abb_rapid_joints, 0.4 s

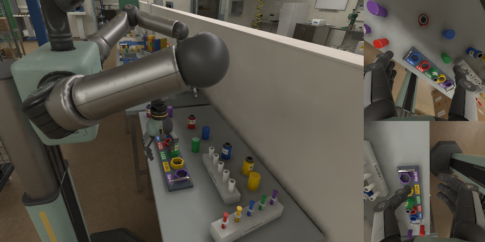R joints 115 25 -105 140 -70 12 20, 324 -86 220, -1 0 -100, -100 -6 1, 57, tips 0 -38 145, 23 36 146, 0 37 147, -23 36 146. L joints 132 50 -131 107 -75 22 -88, 509 328 275, 1 -1 -100, 65 -76 1, 126, tips 0 73 145, 23 -71 147, 0 -71 147, -23 -71 147. Torso joints 823. Base. Camera 248 -739 721, 20 85 -49, 98 -22 2
T_ROB_R: MoveAbsJ [115.1,24.9,-105.3,140.1,-69.6,11.6,20.5], vmax, fine, tool0;
T_ROB_R: g_MoveTo 56.7;
T_ROB_R: Set_thumb [0.0,-37.8,144.5];
T_ROB_R: Set_index [23.0,36.0,146.1];
T_ROB_R: Set_middle [0.0,36.6,146.6];
T_ROB_R: Set_ring [-23.0,36.1,146.1];
T_ROB_L: MoveAbsJ [131.7,49.9,-130.8,107.3,-75.1,21.9,-88.5], vmax, fine, tool0;
T_ROB_L: g_MoveTo 126.1;
T_ROB_L: Set_thumb [0.0,73.3,145.2];
T_ROB_L: Set_index [23.0,-71.3,146.8];
T_ROB_L: Set_middle [0.0,-71.3,146.8];
T_ROB_L: Set_ring [-23.0,-71.3,146.8];
Set_torso [822.7];
Set_base [0.0,0.0,0.0];

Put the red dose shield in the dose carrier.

T_ROB_R: MoveAbsJ [115.1,24.9,-105.3,140.0,-69.6,11.6,20.4], vmax, fine, tool0;
T_ROB_R: Set_thumb [0.0,-37.7,144.6];
T_ROB_R: Set_index [23.0,36.5,146.1];
T_ROB_R: Set_middle [0.0,36.2,146.6];
T_ROB_R: Set_ring [-23.0,36.4,146.1];
T_ROB_L: MoveAbsJ [128.1,47.8,-132.6,99.4,-74.2,21.6,-93.1], vmax, fine, tool0;
T_ROB_L: g_MoveTo 98.2;
T_ROB_L: Set_thumb [0.0,59.5,145.3];
T_ROB_L: Set_index [23.0,-55.0,146.9];
T_ROB_L: Set_middle [0.0,-55.0,146.9];
T_ROB_L: Set_ring [-23.0,-55.0,146.9];
